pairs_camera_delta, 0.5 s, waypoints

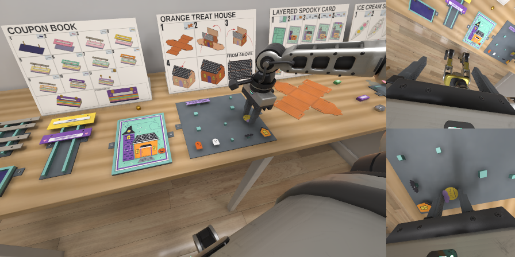R 204 -44 555, 0 67 75, -24 -72 65, 35. L -306 -126 50, 0 67 75, 89 -34 30, 110. Base. Head -27 48. Camera 407, 0 -67 -75

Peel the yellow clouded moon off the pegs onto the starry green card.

R: position x=-20 y=-10 z=-11 rotation rx=+0.1 ry=+0.3 rz=+0.0 grip=-35 | L: position x=+0 y=+0 z=+0 | base forward=+0 left=+0 turn_left=+0.0
